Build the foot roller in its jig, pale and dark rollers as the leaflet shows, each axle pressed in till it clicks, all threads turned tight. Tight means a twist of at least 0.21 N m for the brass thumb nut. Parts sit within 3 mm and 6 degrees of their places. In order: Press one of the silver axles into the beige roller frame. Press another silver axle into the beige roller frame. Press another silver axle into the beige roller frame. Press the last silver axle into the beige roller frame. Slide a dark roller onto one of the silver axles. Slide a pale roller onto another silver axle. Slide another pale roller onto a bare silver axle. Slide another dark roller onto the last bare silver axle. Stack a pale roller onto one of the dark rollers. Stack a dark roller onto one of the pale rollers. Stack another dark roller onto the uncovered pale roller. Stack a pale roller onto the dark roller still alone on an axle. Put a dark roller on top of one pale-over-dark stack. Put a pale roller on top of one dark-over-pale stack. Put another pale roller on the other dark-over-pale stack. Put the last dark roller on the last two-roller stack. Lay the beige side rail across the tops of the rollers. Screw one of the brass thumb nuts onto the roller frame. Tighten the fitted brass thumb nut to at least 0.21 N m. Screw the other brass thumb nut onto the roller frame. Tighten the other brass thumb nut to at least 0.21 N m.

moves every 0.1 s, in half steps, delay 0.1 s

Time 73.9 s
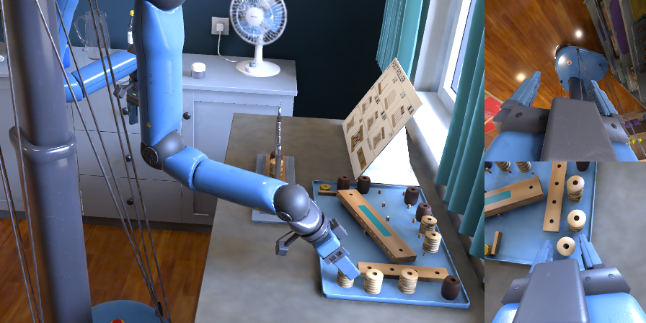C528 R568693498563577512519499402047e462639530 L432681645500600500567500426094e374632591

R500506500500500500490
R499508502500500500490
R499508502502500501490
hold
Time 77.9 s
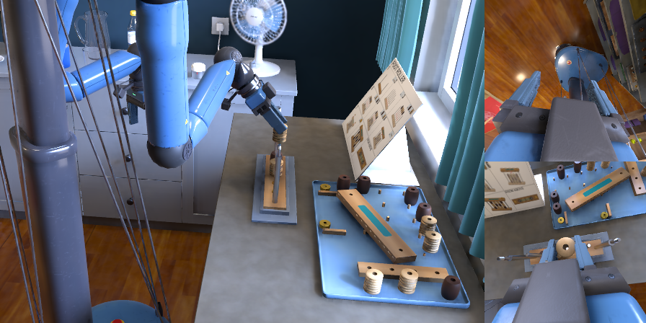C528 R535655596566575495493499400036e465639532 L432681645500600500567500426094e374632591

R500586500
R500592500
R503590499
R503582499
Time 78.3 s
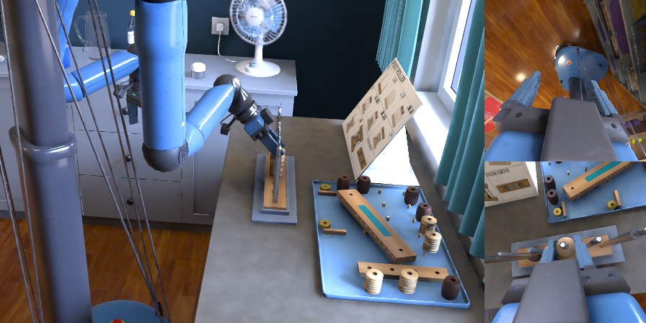C528 R535675596566575494493499400036e463639527 L432681645500600500567500426094e374632591

R501562498
R500542500
R500522500
hold
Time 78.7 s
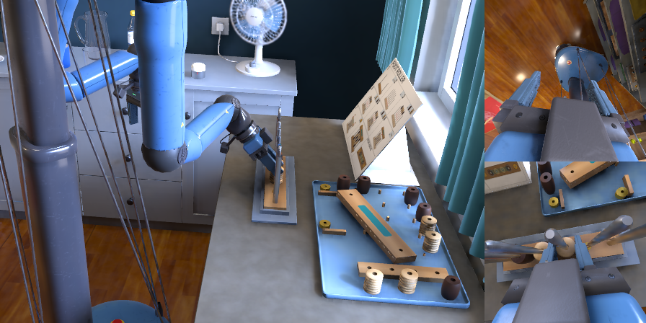C528 R535687596566575495493499400036e463639527 L432681645500600500567500426094e374632591

hold
R501500498500500500510
R501500498500500500503
hold
hold
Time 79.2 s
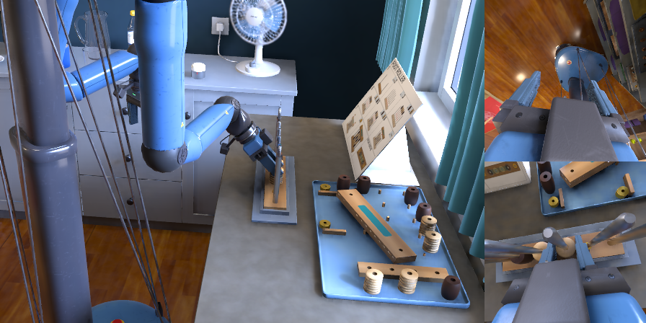C528 R535687596566575495493499400044e463639527 L432681645500600500567500426094e374632591

R501500503
hold
hold
hold
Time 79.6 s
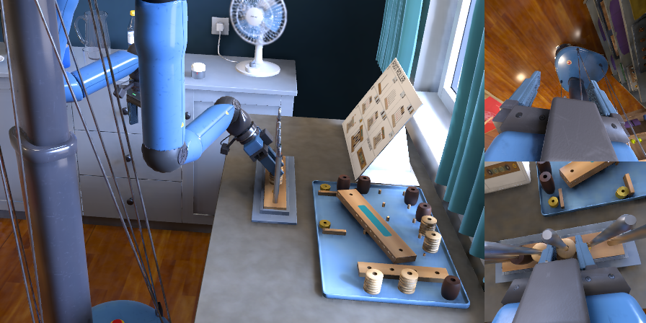C528 R535687596566575495493499400039e463639527 L432681645500600500567500426094e374632591

hold
R486486501
R468472502500500500515
R456454504
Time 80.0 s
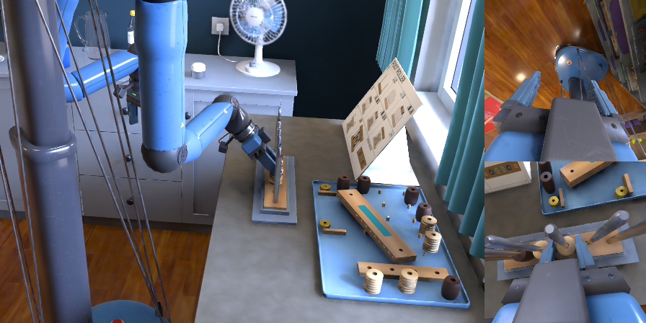C528 R533685596566575495493500400039e463639526 L432681645500600500567500426094e374632591

R451438508
R462422517501502503500
R484412523500504507500
R514410524499506509500
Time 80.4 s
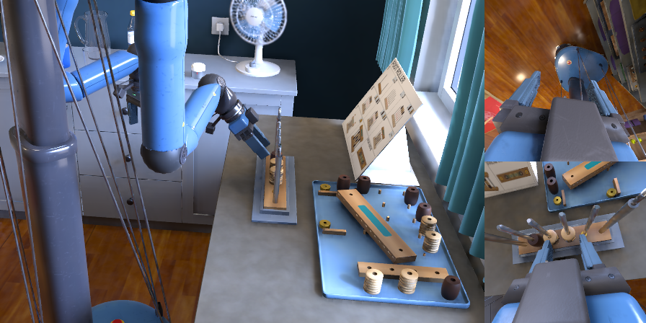C528 R524671599565576495492500400054e463639525 L432681645500600500567500426094e374632591

R537414520499508509500
R563430512501512510500
R581450501501512510500
R593468492501512510500
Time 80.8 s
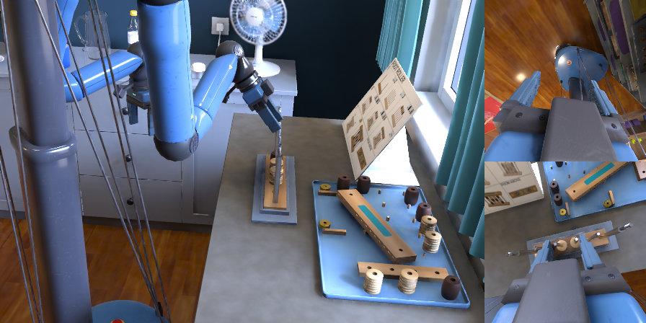C528 R534654602559581491485500401054e468638539 L432681645500600500567500426094e374632591

R596486487502512508500
R596508487501512505500
R594528490502510501500
R586548495499510497500
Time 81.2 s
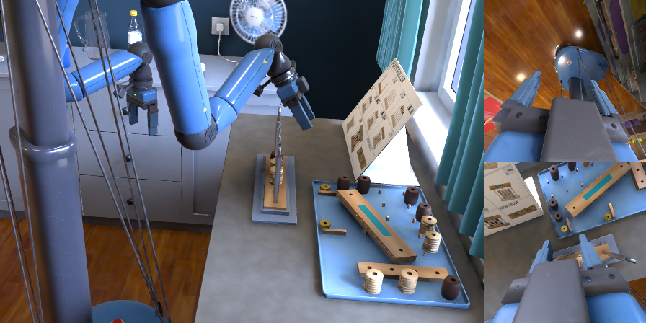C528 R556653600553584487476500403054e479635548 L432681645500600500567500426094e374632591

R577564499499510495500
R568574503499508490500
R559580507497506489500
R549584508497504489500
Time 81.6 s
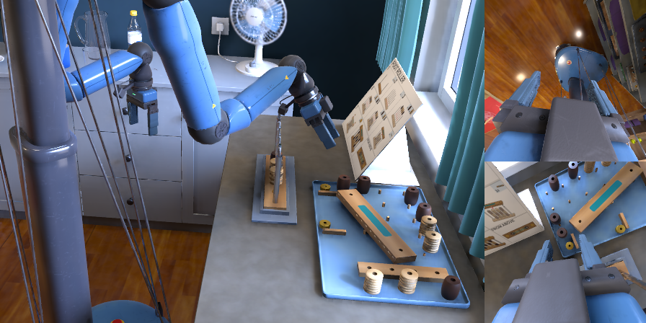C528 R573667599555581482470499405054e486633552 L432681645500600500567500426094e374632591

R540580507497502489500
R527564505499502490500
R516542505500502493500
R505522503
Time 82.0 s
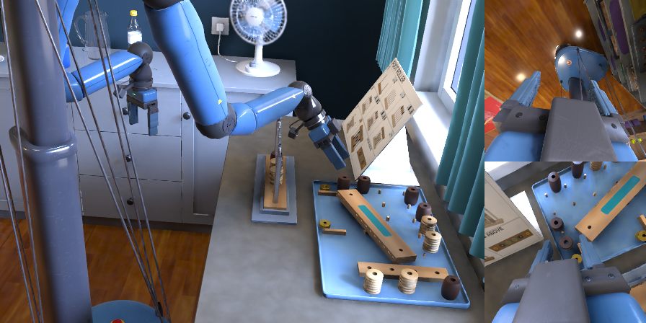C528 R581682600560577478467499406054e490631555 L432681645500600500567500426094e374632591

R501506503
hold
hold
R503514499
R508528498
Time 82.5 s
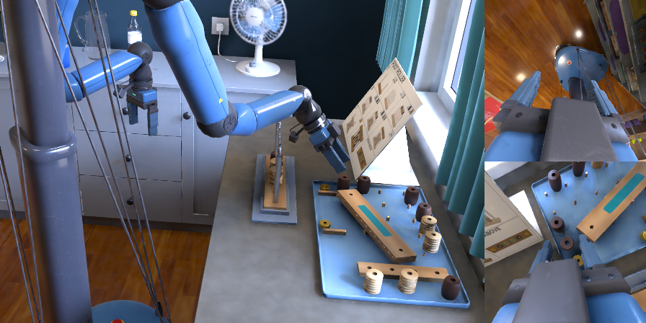C528 R581684600561576478467500406054e490630556 L432681645500600500567500426094e374632591

R512536495
R513540494500498500460
R512536495500498500460
R509528496503500499460
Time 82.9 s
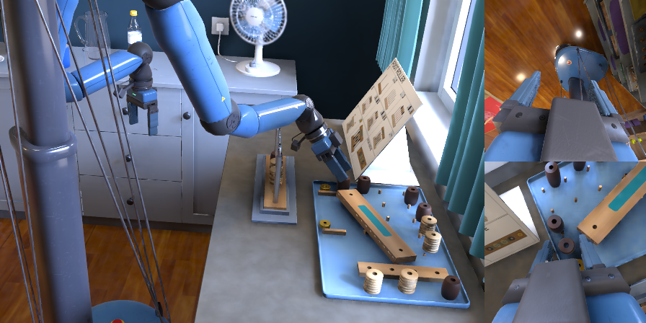C528 R584692600561576478467499405054e493629557 L432681645500600500567500426094e374632591

R505514499
R501504498500500500460
R498500499500500500490
R498500499500500500490
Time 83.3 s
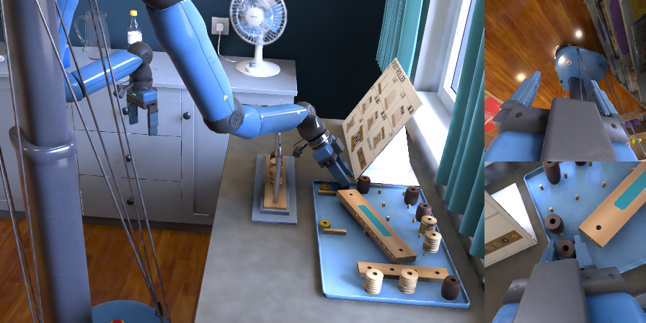C528 R585695599561576479467500405036e494628558 L432681645500600500567500426094e374632591

R500500500500500500490
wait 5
R500482500
R500462500
R498438499
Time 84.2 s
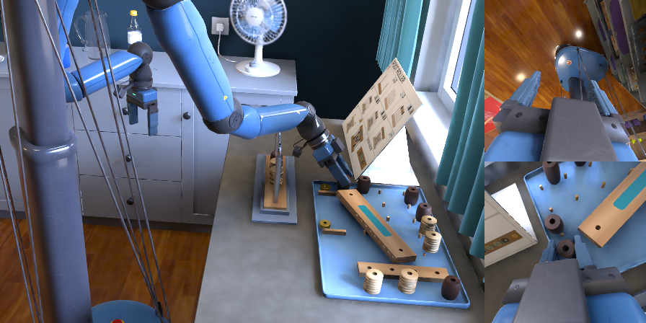C528 R585694599561576479467500405036e494629557 L432681645500600500567500426094e374632591

R492420498499498502500
R477412496499496502500
R463414492499494502500
R449418488500492500500
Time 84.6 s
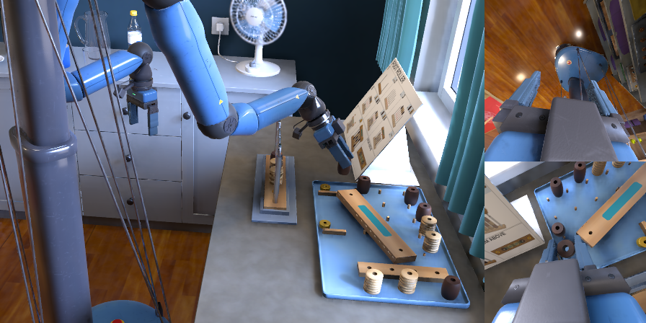C528 R581675599561577481470500405036e488632553 L432681645500600500567500426094e374632591

R439424485500488500500
R429436483500486500500
R421446481498484499500
R415454478499484497500
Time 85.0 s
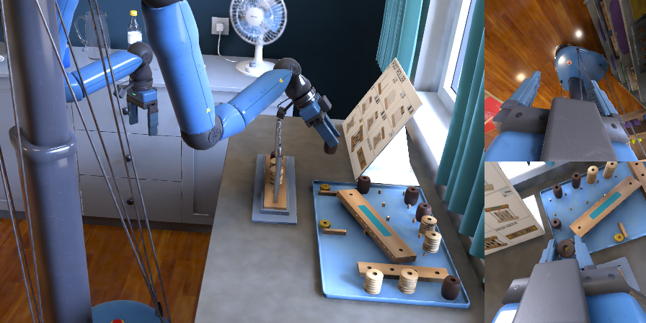C528 R569661596562577486478501403036e481635547 L432681645500600500567500426094e374632591

R415458475499486497500
R415460471498490499500
R416462469498492499500
R422468468500492500500
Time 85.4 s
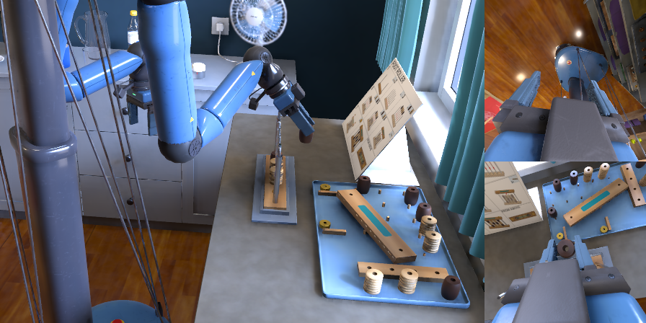C528 R550651591564576493488500401036e469638536 L432681645500600500567500426094e374632591

R434476470499494502500
R452490479
R472506488500498500500
R489508496
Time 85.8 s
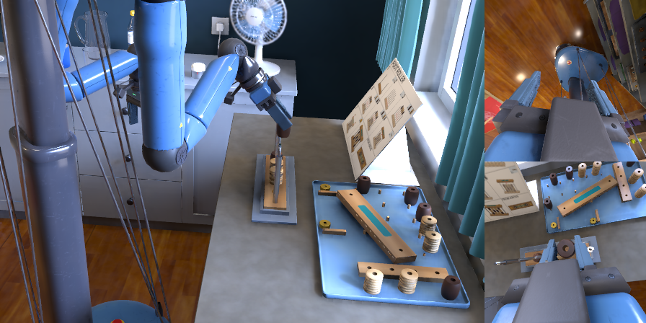C528 R536646585564576495493500400036e463639526 L432681645500600500567500426094e374632591

hold
R500500500
hold
R500502500
R500516500
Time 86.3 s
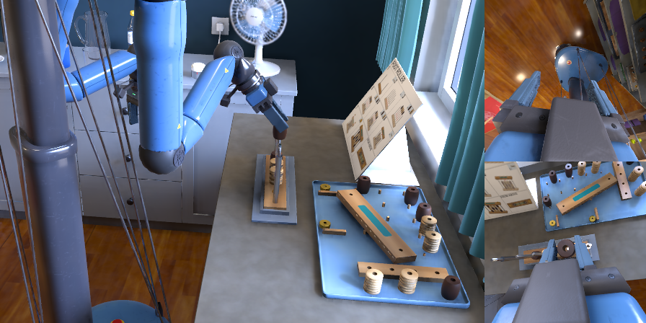C528 R534647584564576496494500400036e462639524 L432681645500600500567500426094e374632591

R501530498
R501534498
R500538500
R500554500
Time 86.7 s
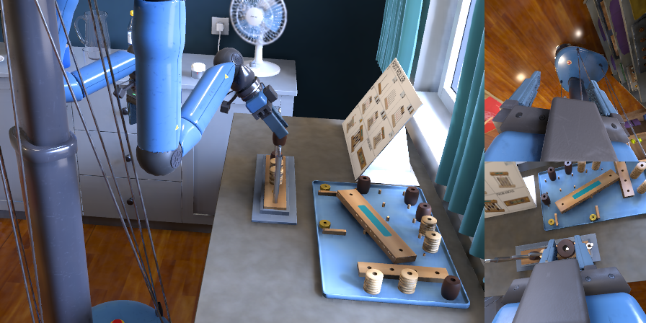C528 R534652584564576496493500400036e460638522 L432681645500600500567500426094e374632591

R500574500
R500586500
R500592500500500500500
R500590500
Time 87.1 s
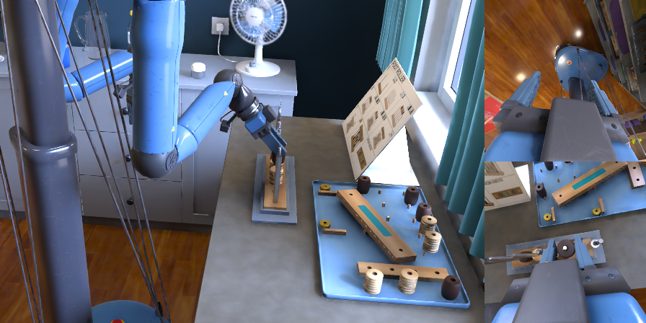C528 R535668584565576496493500400036e458638518 L432681645500600500567500426094e374632591

R500582500
R498564499
R498542499
R500520500
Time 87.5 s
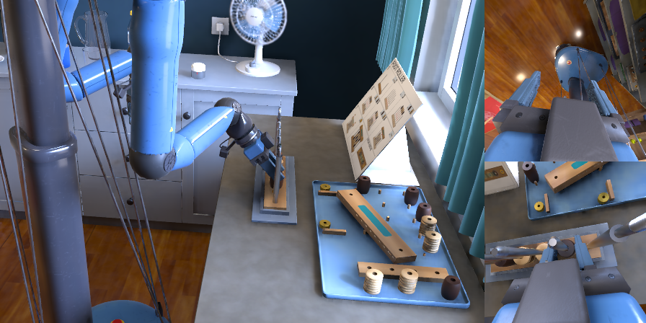C528 R535686584565576496493500400036e457638517 L432681645500600500567500426094e374632591

hold
R500500500
hold
R500500500500500500510
R500500500500500500503
hold
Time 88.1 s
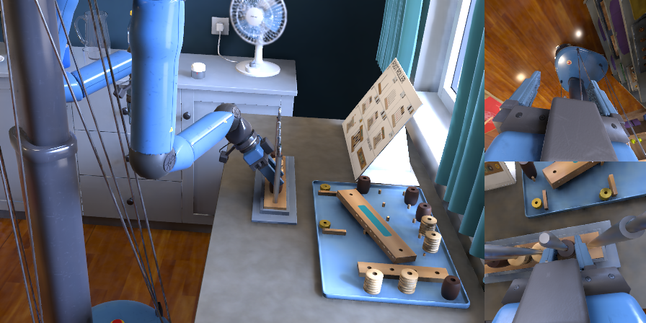C528 R535688584565576496493500400036e458638517 L432681645500600500567500426094e374632591

hold
hold
hold
hold
R486486501
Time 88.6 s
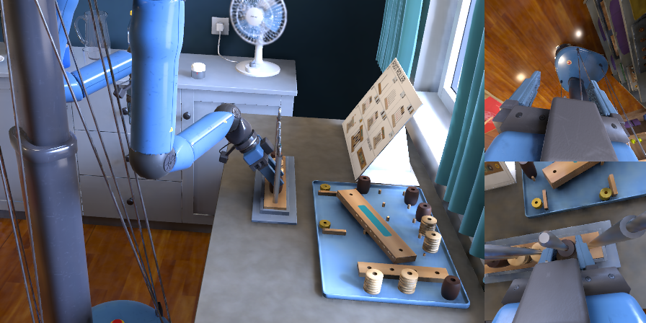C528 R535688584565576496493500400039e458638517 L432681645500600500567500426094e374632591

R468468502500500500515
R454450499
R453434493
R465418484499502502500
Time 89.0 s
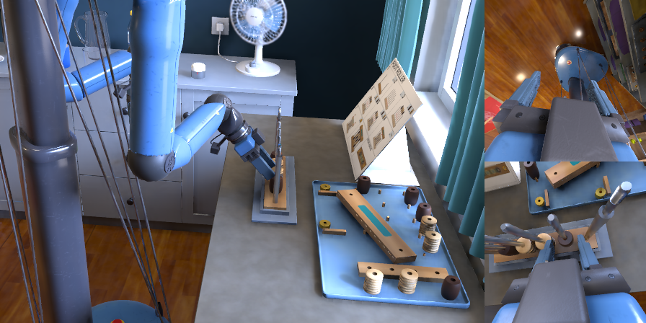C528 R527680584565576496494500400054e457637514 L432681645500600500567500426094e374632591

R484408472500504504500
R504404463500506504500
R519408453500506504500
R536424440
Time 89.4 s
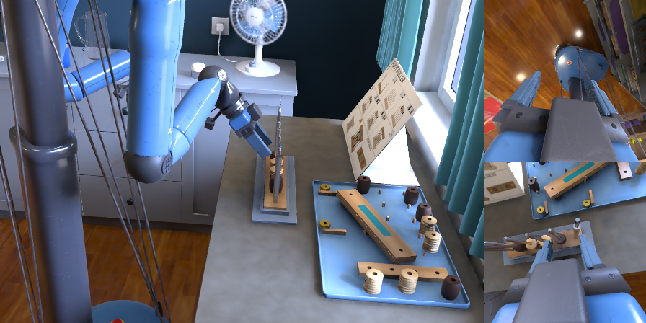C528 R525660577562578494491500400054e456637511 L432681645500600500567500426094e374632591

R550442432499502502500
R563466425
R571492426
R577514429499500497500
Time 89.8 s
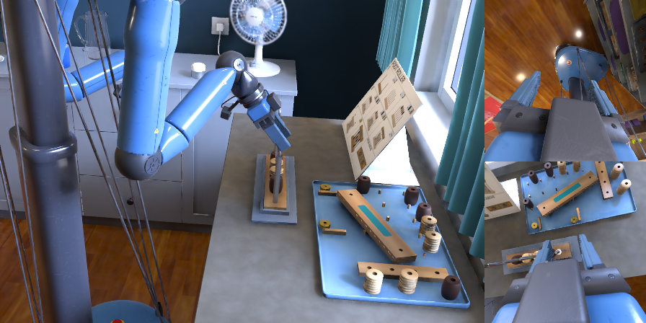C528 R536649562561579494490500401054e451636513 L432681645500600500567500426094e374632591

R579528433
R578538435499500497500
R575544435498500496500
R570546432498498496500
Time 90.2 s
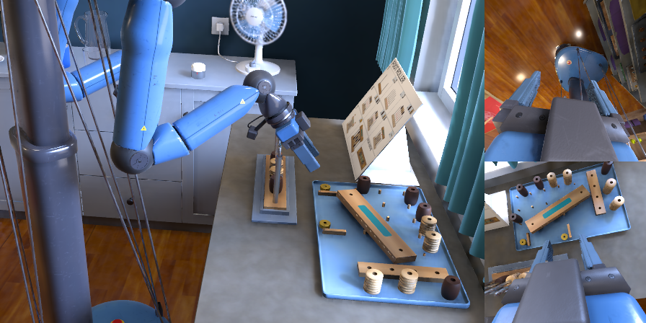C528 R553656547562578494490500400054e447637520 L432681645500600500567500426094e374632591

R566546427500498496500
R560546422
R555546419499500497500
R550546416
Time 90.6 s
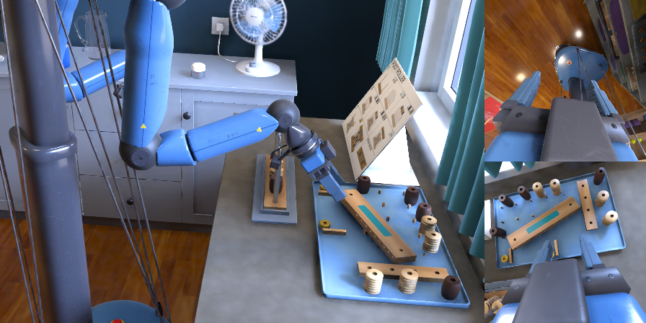C528 R566666531564577494491500400054e450638527 L432681645500600500567500426094e374632591

R545546413498498499500
R538546408
R530544406
R523540407
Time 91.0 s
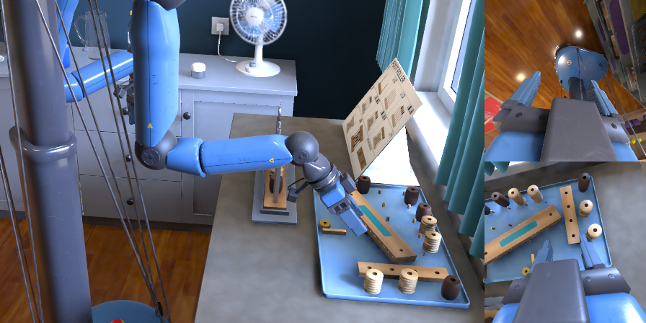C528 R575676511564577495493499400054e458638529 L432681645500600500567499426094e374632591

R517538412
R510530432
R504518454
R502508478500500500500
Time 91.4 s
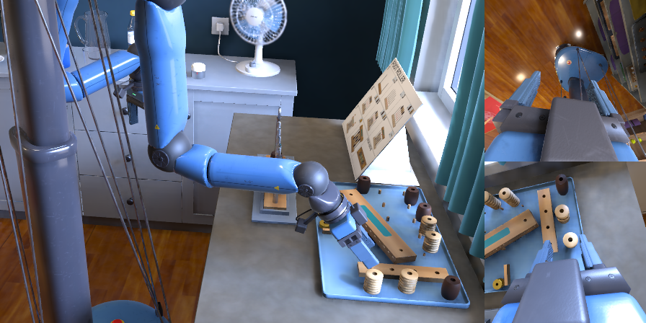C528 R578683494564577495493500400054e466639528 L432681645500600500567500426094e374632591

hold
hold
hold
R500500500
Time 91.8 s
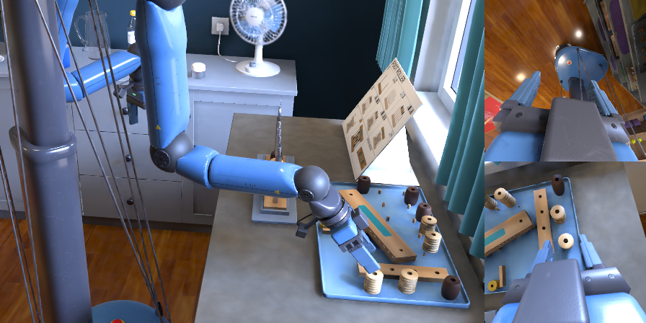C528 R578684493564577495493500400054e467639527 L432681645500600500567500426094e374632591

R503508499
R509520501
R513532501
R517540499
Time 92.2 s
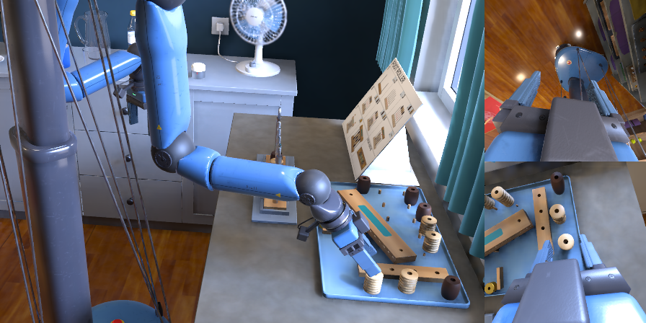C528 R580687493564577495493500400054e468639527 L432681645500600500567500426094e374632591

R519538500500500500460
R515532502500500500460
R509522501500500500460
hold
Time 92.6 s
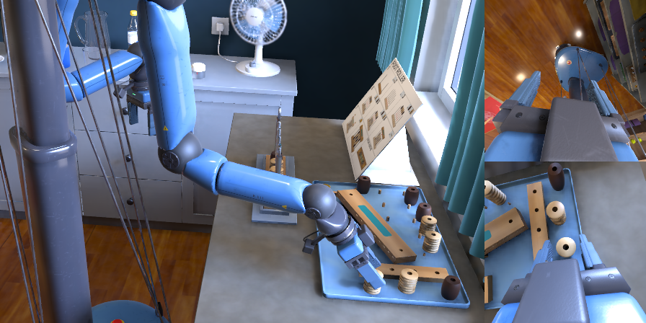C528 R583695493564577495493500400054e472638525 L432681645500600500567500426094e374632591

R500500500500500500460
R498500499500500500463
hold
R500500500
hold
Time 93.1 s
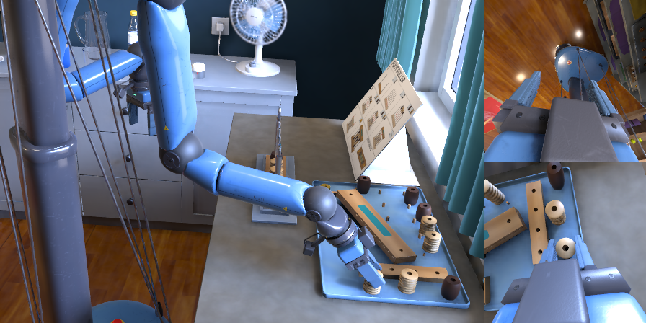C528 R583695493564577495493500400036e472638525 L432681645500600500567500426094e374632591

hold
R500478500
R499454502
R495434513
R488426532
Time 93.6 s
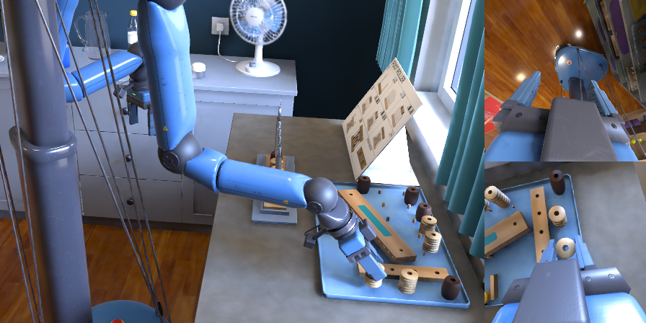C528 R583689493564577495493500400036e472638525 L432681645500600500567500426094e374632591

R479436559
R470454582
R465466595
R463470599
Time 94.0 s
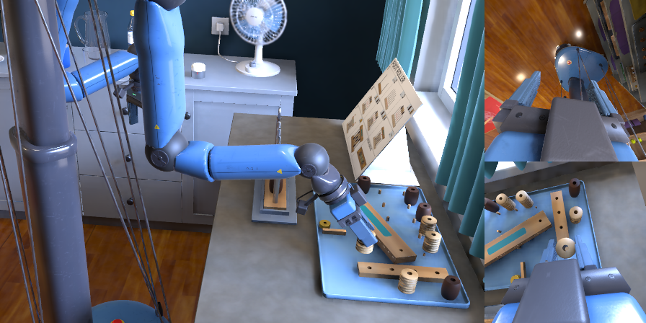C528 R578676508564577495492499400036e464639528 L432681645500600500567500426094e374632591

R463472599
R464474597
R464474600
R463474601
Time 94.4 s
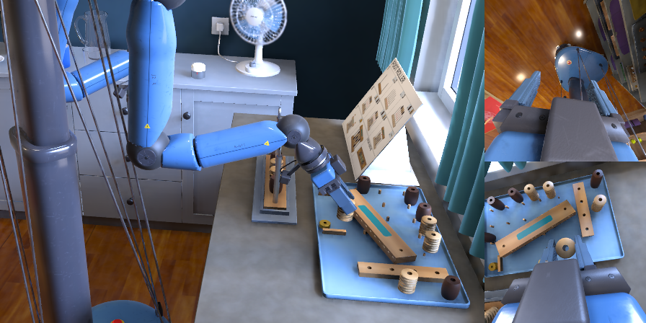C528 R570670530564577494492499400036e454638528 L432681645500600500567500426094e374632591

R464474600
R464472600
R464472600
R464472600
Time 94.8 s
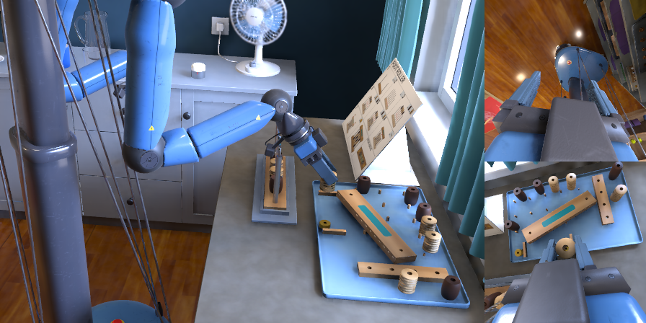C528 R562664552564576494492499400036e453638524 L432681645500600500567500426094e374632591

R463474601
R463474601
R465472602
R465472602
